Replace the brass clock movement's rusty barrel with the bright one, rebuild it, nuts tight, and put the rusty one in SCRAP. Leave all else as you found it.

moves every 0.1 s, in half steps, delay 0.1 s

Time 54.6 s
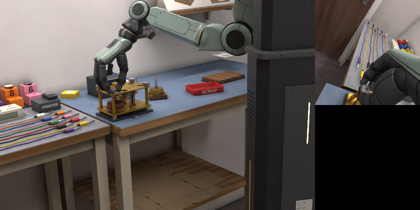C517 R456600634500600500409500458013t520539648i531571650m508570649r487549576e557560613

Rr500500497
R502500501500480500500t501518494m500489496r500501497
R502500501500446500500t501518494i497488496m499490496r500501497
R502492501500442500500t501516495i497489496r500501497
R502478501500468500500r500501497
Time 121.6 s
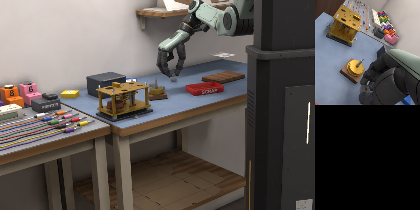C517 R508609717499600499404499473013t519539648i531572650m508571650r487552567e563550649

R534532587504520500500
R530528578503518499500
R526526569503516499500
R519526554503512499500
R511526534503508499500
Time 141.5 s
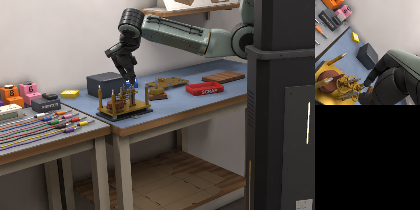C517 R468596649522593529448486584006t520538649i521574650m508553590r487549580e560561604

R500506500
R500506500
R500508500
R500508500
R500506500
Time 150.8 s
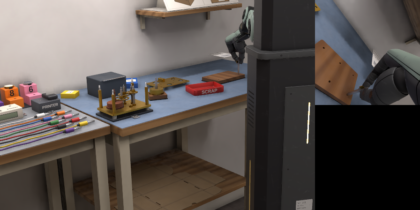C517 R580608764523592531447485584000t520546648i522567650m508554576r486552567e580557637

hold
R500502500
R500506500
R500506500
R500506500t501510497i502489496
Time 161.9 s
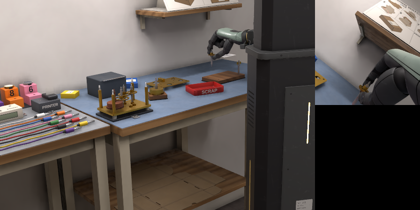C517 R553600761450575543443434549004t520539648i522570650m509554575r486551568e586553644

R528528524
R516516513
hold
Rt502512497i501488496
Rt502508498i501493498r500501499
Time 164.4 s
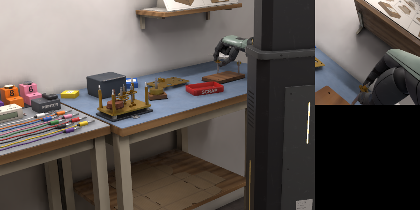C517 R559609767452576543442435550005t520538649i521570650m509554576r486552567e590547655

R504508502
R504510502
R502512501
hold
R501502498
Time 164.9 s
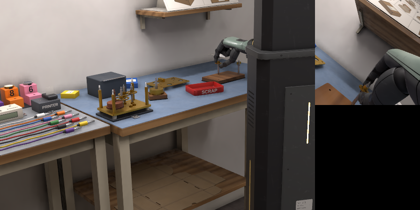C517 R559611767452576544442435549005t520538648i521570650m509554576r486552568e590546658

hold
hold
R500504500
R500508500
R500508500
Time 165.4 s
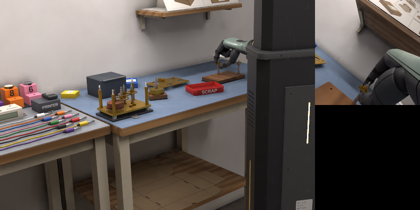C517 R559611767452576544442435549005t520538648i521570650m509554576r486552568e590545658

R500506500t500504499i501495499
Rt500501500i500498500
R500502500500498500500t500499500i500501500
hold
R500500500500500500500t500499500
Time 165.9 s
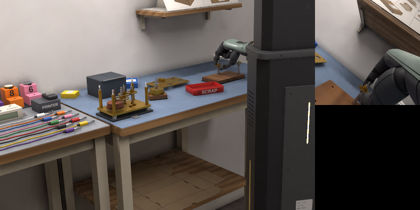C517 R559613767452576543442435549006t520538648i521572651m509554576r486552568e591544660

Rt500499500i500501500
Rt500497500i499503500
Rt500493500i499510499m500499503r500499503
Rt500490500i498512499m500500505r500498507
R503500499i499509500m499499508r500497508
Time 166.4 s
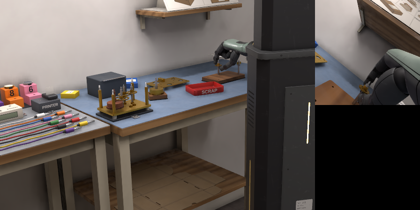C517 R559613767452576543442435549012t520534648i521576650m509554577r486551569e591544660

Rt500497500m499500505r500499506
R502500496r500499504
R502500496m500500503r500500503
hold
R503496499
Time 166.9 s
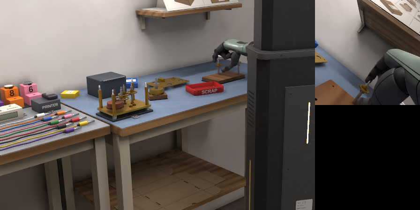C517 R560613766452576543442435549023t520527648i520585650m508553585r486548579e591545659

R503480499m500500503
R501462498
R499450497
R496450498500502500500i500498500m500500501
R485458494499504497500t500504500i501494500m500500501
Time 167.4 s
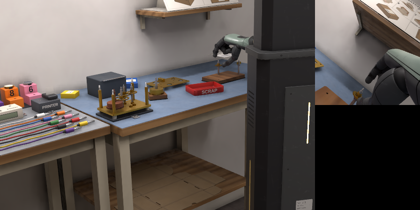C517 R560605766452576543442435549022t520527648i520585650m508553589r486549579e590548653

R469466485500504496500t500508500i501491500
R451474473499506493500t499510500i500495500
R437478465496510491500t499503500i500495500
R426480460497512489500t500502500
R416478454498512487500t500499500
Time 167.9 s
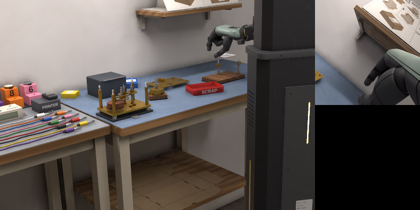C517 R550597761459580544441440554010t519536648i521577650m508553589r486549579e583556639

R411478451496512486500t501505499i501494498m500500499r500500499
R415480447496512486500t500501500i500499500m500500501r501500500
R423484442495512488500i500498500m499500500
R427486437497510489500t501505499i501494499m500500498r500500498
R432490433497510489500t500500501i500501500m501500500r500500501
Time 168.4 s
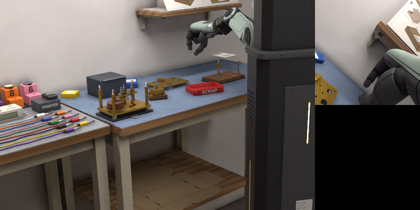C517 R528592747476586545441450563006t519537648i521573650m508552590r487549579e575561620

R434494429496510491500t500500501m500500501
R436496426496508491500
R437498420496508491500
R438500418496508491500
R440502414496508491500
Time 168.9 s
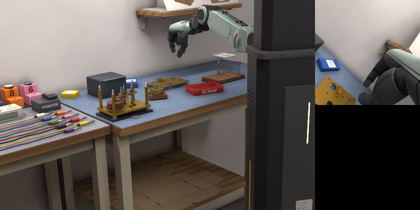C517 R510590726489589543442458570006t520538649i521574650m508553590r487549580e576562607

R443502412496508491500
R443504412495506493500
R444506410495506493500
R447506409493506492500
R447508409493506492500
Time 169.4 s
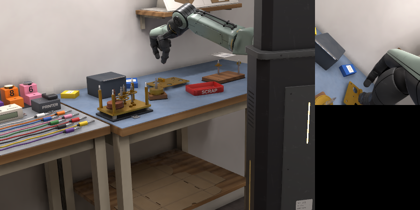C517 R494590701499591541444466576006t520538649i521574650m508553590r487549580e579562602

R445508408494506490500
R444510407494508490500
R442514407492508489500
R442518407491508488500
R443522412489510487500
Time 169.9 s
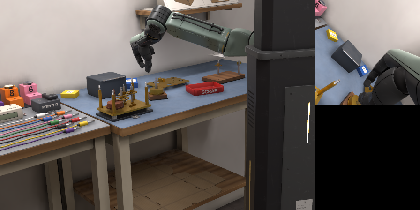C517 R480593675510592537447474581006t520538649i521574650m508553590r487549580e573562604

R451526427490510485500
R468526455491508488500
R482522479491506491500
R494512494
hold
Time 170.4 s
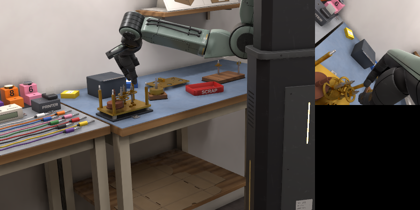C517 R469599659523593529452485586006t520538649i521574650m508553590r487549580e559561606

hold
R500500500
R498504499
R499516502
R500526500
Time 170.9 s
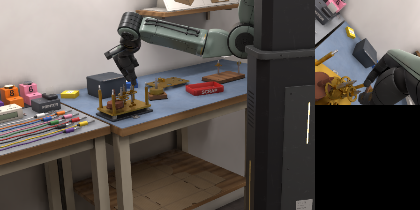C517 R469600659523593528452486587006t520538649i521574650m508553590r487549580e558561606

R502528501
R500520500
hold
hold
hold
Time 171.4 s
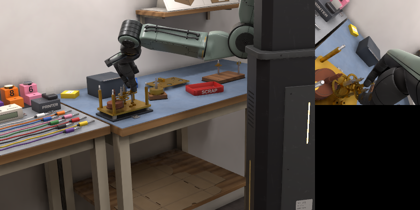C517 R469605659523593528452486587006t520538649i521574650m508553590r487549580e559561606

hold
R502500501t500503500i500499500
Rt500506500i500496501
Rt500506500
Rt500506500i501495500
Rt500505500i501493500
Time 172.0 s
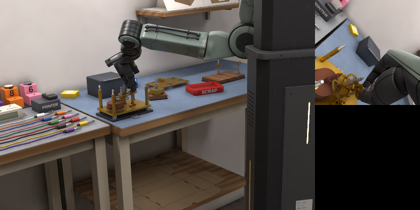C517 R469605659523593528452486587000t520544649i521570651m508553590r487549580e559561606

Rt500501500
Rt500506498i501493497m500500499r500500499
Rt501512496i502488495m500499496r500500496
Rt502518493i502486493
Rt503516494m500500496r500500496
